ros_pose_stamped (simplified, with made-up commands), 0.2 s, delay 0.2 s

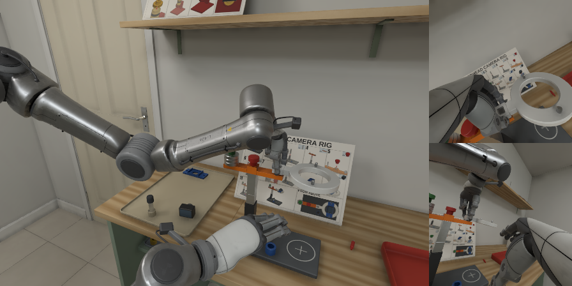R 708 77 225, 46 59 -66, 75 14 64, 104, tips 9 -10 133, 25 112 135, 6 113 135, -11 113 131. L 790 281 291, 14 -5 -99, -40 -92 -1, 23, tips 15 -30 134, 24 -69 135, 6 -69 134, -11 -46 60. Base. Camera 640 -343 624, -5 92 -38, 100 5 -1
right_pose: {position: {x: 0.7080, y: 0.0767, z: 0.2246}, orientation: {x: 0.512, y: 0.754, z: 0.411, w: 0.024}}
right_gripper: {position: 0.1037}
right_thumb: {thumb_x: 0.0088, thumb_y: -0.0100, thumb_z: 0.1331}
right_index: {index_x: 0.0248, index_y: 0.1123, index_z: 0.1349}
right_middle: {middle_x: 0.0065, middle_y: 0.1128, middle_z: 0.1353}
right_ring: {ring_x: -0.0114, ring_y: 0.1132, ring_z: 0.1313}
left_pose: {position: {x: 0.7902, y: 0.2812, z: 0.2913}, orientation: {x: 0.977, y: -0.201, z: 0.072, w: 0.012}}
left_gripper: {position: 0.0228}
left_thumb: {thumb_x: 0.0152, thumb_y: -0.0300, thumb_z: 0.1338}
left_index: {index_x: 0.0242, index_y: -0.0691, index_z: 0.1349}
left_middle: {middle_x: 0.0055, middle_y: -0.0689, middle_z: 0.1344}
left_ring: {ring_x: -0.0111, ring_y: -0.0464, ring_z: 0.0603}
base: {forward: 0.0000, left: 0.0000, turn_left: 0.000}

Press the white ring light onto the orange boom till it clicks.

right_pose: {position: {x: 0.7086, y: 0.0768, z: 0.2243}, orientation: {x: 0.512, y: 0.755, z: 0.410, w: 0.024}}
right_thumb: {thumb_x: 0.0088, thumb_y: -0.0099, thumb_z: 0.1331}
right_index: {index_x: 0.0249, index_y: 0.1122, index_z: 0.1349}
right_middle: {middle_x: 0.0065, middle_y: 0.1127, middle_z: 0.1354}
right_ring: {ring_x: -0.0114, ring_y: 0.1130, ring_z: 0.1314}
left_pose: {position: {x: 0.7901, y: 0.2808, z: 0.2707}, orientation: {x: 0.977, y: -0.202, z: 0.070, w: 0.014}}
left_gripper: {position: 0.0081}
left_thumb: {thumb_x: 0.0243, thumb_y: -0.0853, thumb_z: 0.1007}
left_index: {index_x: 0.0210, index_y: -0.0396, index_z: 0.1219}
left_middle: {middle_x: 0.0049, middle_y: -0.0404, middle_z: 0.1198}
left_ring: {ring_x: -0.0111, ring_y: -0.0465, ring_z: 0.0604}
base: {forward: 0.0000, left: 0.0001, turn_left: -0.001}
